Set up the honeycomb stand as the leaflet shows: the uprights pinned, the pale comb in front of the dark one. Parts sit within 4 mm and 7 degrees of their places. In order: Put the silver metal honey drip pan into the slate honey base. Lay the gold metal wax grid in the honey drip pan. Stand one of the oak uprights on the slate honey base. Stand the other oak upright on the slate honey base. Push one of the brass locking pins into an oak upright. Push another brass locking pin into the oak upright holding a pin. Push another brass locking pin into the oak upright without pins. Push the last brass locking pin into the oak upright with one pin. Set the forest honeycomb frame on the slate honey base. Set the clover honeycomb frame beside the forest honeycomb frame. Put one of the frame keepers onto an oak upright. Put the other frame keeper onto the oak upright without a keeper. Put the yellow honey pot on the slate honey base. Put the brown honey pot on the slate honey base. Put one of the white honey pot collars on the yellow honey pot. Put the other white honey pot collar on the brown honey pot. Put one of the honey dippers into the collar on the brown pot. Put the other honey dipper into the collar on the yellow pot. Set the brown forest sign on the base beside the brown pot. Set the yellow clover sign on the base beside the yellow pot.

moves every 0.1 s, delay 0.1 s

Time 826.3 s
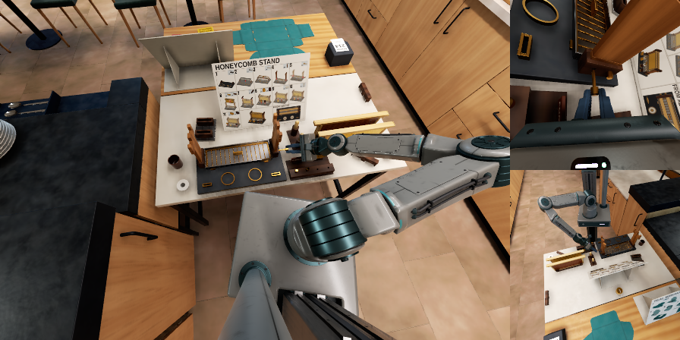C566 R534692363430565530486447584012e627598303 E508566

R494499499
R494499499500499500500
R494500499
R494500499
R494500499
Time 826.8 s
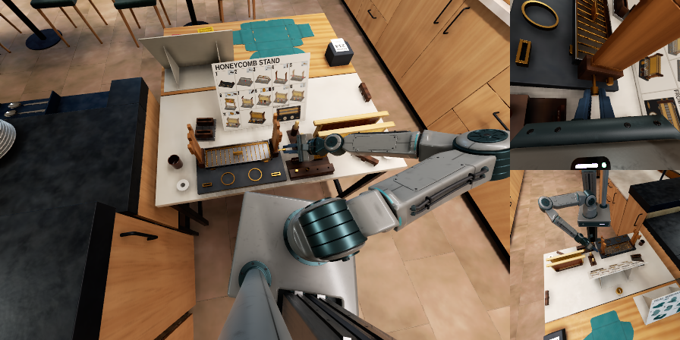C566 R531692363430565529485447583012e626597306 E508566

R494500498
R494500498
R494500499
R494500499
R494499499
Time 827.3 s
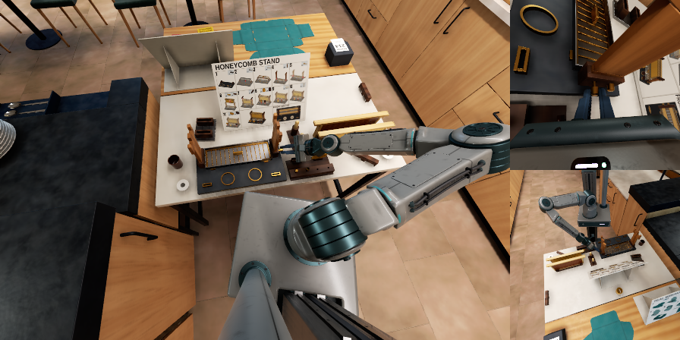C566 R527692362430565529485447583012e624595309 E508566

R494499499
R495500498
R497500499
hold
R498500499
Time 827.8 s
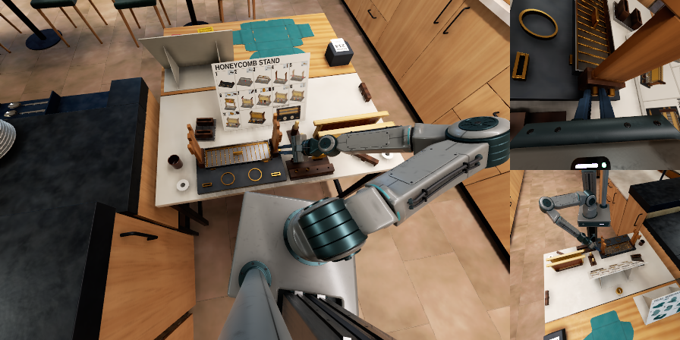C566 R525692362430565529485447583012e622594312 E508566

hold
R500500500
hold
hold
hold
R500500500500500500513
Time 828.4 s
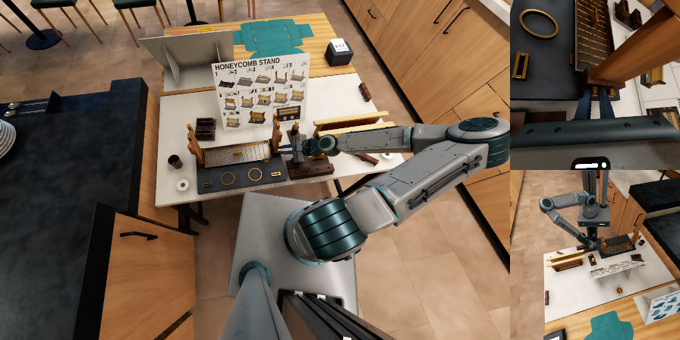C566 R525692362430565529485447583012e622595312 E508566

hold
hold
R500500500
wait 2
R505494497
R510486493
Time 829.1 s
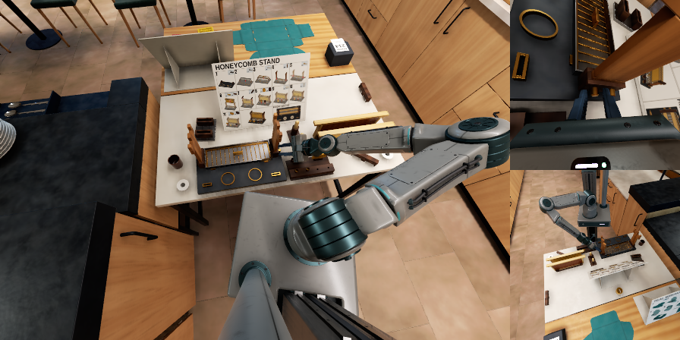C566 R525692362430565529485447583025e622595312 E508566

R514475489497501496500
R513468486493502492500
R509469486488503486500
R507474486485503482508
R508477487483502479500
